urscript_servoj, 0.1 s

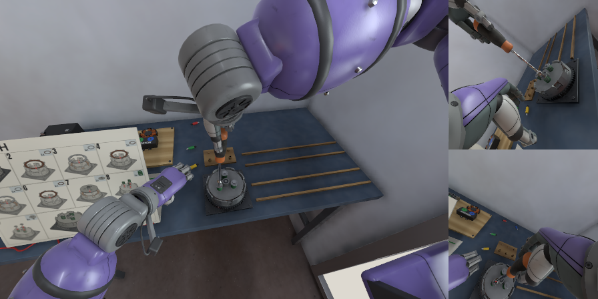R joints 133 33 -105 133 71 -92 117, 402 -74 268, 0 0 -100, 95 -30 0, 29, tips 11 25 124, 23 67 125, 8 71 126, -10 43 56. L joints 23 31 -33 133 17 -60 -5, 409 48 95, 41 -3 -91, -59 75 -29, 70, tips 15 -4 125, 21 -89 125, 4 -89 125, -12 -90 122. Torso joints 488. Base. Camera 132 -19 540, 65 -17 -74, -25 -97 0
servoj([2.3199, 0.5834, -1.8295, 2.3274, 1.2395, -1.5979, 2.0358]) # right
rq_move(178) # right
set_thumb([0.011, 0.025, 0.124]) # right
set_index([0.023, 0.067, 0.125]) # right
set_middle([0.008, 0.071, 0.126]) # right
set_ring([-0.010, 0.043, 0.056]) # right
servoj([0.4028, 0.5389, -0.5762, 2.3132, 0.2997, -1.0512, -0.0887]) # left
rq_move(69) # left
set_thumb([0.015, -0.004, 0.125]) # left
set_index([0.021, -0.089, 0.125]) # left
set_middle([0.004, -0.089, 0.125]) # left
set_ring([-0.012, -0.090, 0.122]) # left
set_torso([0.488])
set_base([0.000, 0.000, 0.0000])

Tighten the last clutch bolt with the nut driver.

servoj([2.2939, 0.7876, -1.8220, 2.3809, 1.1460, -1.2935, 1.4895]) # right
rq_move(136) # right
set_thumb([0.013, 0.017, 0.124]) # right
set_index([0.023, 0.076, 0.125]) # right
set_middle([0.007, 0.077, 0.126]) # right
set_ring([-0.010, 0.041, 0.061]) # right
servoj([0.4025, 0.5400, -0.5753, 2.3122, 0.3012, -1.0499, -0.0889]) # left
set_thumb([0.015, -0.005, 0.125]) # left
set_index([0.021, -0.090, 0.125]) # left
set_middle([0.004, -0.090, 0.125]) # left
